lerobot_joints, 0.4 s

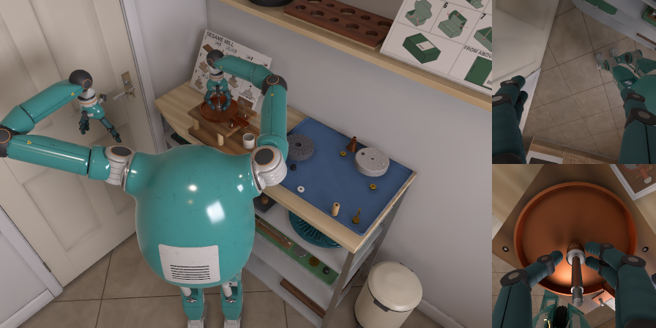R joints 108 33 -84 66 -75 88 -43, 541 -34 150, 0 0 -100, 13 -99 0, 30, tips 0 -24 145, 12 23 146, -12 23 146. L joints 80 121 -50 131 -57 94 -74, 251 378 239, 0 -1 -100, -35 -94 1, 126, tips 0 75 145, 12 -74 147, -12 -74 147. Torso joints 481. Base. Camera -797 -186 1198, 69 2 -73, 2 -100 0
{"right_j1.pos": 108.0, "right_j2.pos": 32.5, "right_j3.pos": -84.0, "right_j4.pos": 65.6, "right_j5.pos": -74.8, "right_j6.pos": 87.9, "right_j7.pos": -43.0, "right_grip.pos": 24, "right_thumb_x.pos": 0.0, "right_thumb_y.pos": -24.2, "right_thumb_z.pos": 145.0, "right_index_x.pos": 11.5, "right_index_y.pos": 22.7, "right_index_z.pos": 146.4, "right_middle_x.pos": -11.5, "right_middle_y.pos": 22.9, "right_middle_z.pos": 146.3, "left_j1.pos": 79.7, "left_j2.pos": 120.8, "left_j3.pos": -49.6, "left_j4.pos": 131.4, "left_j5.pos": -57.2, "left_j6.pos": 93.7, "left_j7.pos": -74.2, "left_grip.pos": 100, "left_thumb_x.pos": 0.0, "left_thumb_y.pos": 75.1, "left_thumb_z.pos": 145.4, "left_index_x.pos": 11.5, "left_index_y.pos": -74.1, "left_index_z.pos": 146.5, "left_middle_x.pos": -11.5, "left_middle_y.pos": -74.1, "left_middle_z.pos": 146.5, "t1.pos": 481.5, "forward.pos": 0.0, "left.pos": 0.0, "turn_left.pos": 0.0}

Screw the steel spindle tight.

{"right_j1.pos": 105.9, "right_j2.pos": 32.7, "right_j3.pos": -80.1, "right_j4.pos": 66.5, "right_j5.pos": -78.1, "right_j6.pos": 89.9, "right_j7.pos": -94.7, "right_grip.pos": 24, "right_thumb_x.pos": 0.0, "right_thumb_y.pos": -23.9, "right_thumb_z.pos": 144.8, "right_index_x.pos": 11.5, "right_index_y.pos": 22.4, "right_index_z.pos": 146.6, "right_middle_x.pos": -11.5, "right_middle_y.pos": 22.8, "right_middle_z.pos": 146.3, "left_j1.pos": 79.8, "left_j2.pos": 120.8, "left_j3.pos": -49.6, "left_j4.pos": 131.4, "left_j5.pos": -57.1, "left_j6.pos": 93.7, "left_j7.pos": -74.2, "left_grip.pos": 100, "left_thumb_x.pos": 0.0, "left_thumb_y.pos": 75.2, "left_thumb_z.pos": 145.4, "left_index_x.pos": 11.5, "left_index_y.pos": -74.1, "left_index_z.pos": 146.5, "left_middle_x.pos": -11.5, "left_middle_y.pos": -74.1, "left_middle_z.pos": 146.5, "t1.pos": 481.4, "forward.pos": 0.0, "left.pos": 0.0, "turn_left.pos": 0.0}
